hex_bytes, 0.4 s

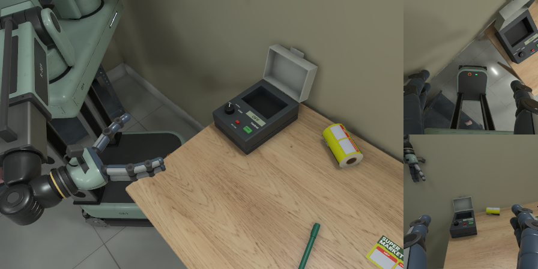R -213 504 416, 83 7 56, 55 9 -83, 126, tips 0 -75 146, 12 74 147, -12 74 147. L -32 429 950, 1 100 0, -9 0 -100, 126, tips 0 75 145, 12 -74 147, -12 -74 147. Camera 801, -13 76 63, 99 16 0

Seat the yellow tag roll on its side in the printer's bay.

62A82681F8008008000008008008008008008008008008007FC7FC9CE800800800000800800800800800800800800800
